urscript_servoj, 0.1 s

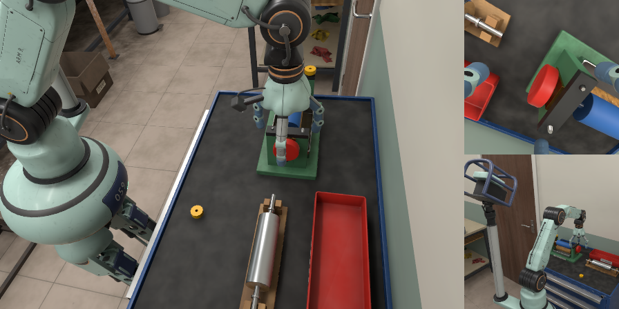R joints 5 30 79 0 66 -85, 566 -49 1099, 0 0 -100, 17 99 0, 115, tips 0 -65 147, 57 33 147, -57 33 147. Torso joints 318. Base. Camera 542 -523 1572, -13 67 -74, 99 6 -12
servoj([0.0869, 0.5280, 1.3793, 0.0066, 1.1583, -1.4889])
rq_move(49)
set_thumb([0.000, -0.065, 0.147])
set_index([0.057, 0.033, 0.147])
set_middle([-0.057, 0.033, 0.147])
set_torso([0.318])
set_base([0.000, 0.000, 0.0000])

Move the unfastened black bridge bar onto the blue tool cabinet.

servoj([0.0873, 0.5369, 1.3928, 0.0065, 1.1352, -1.4893])
rq_move(48)
set_thumb([0.000, -0.065, 0.146])
set_index([0.056, 0.032, 0.146])
